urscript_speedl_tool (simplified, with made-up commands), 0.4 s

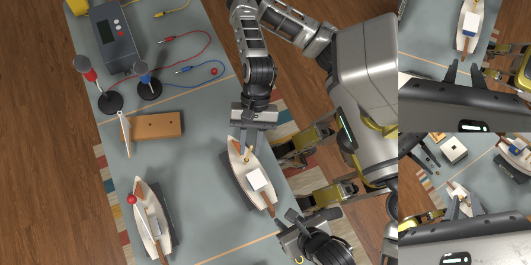R 87 811 242, -6 74 -67, -100 0 9, 26. L 176 877 73, -24 86 44, 89 1 46, 30. Base. Camera 1034, -5 94 34, 100 5 0

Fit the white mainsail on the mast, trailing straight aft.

right: speedl(in_tool([-0.001, 0.000, -0.030, 0.00, 0.00, 0.00]), a=5)
right: rq_move(195)
left: speedl(in_tool([0.000, 0.000, 0.000, 0.00, 0.00, 0.00]), a=5)
left: rq_move(185)
set_base([0.000, 0.000, 0.000])
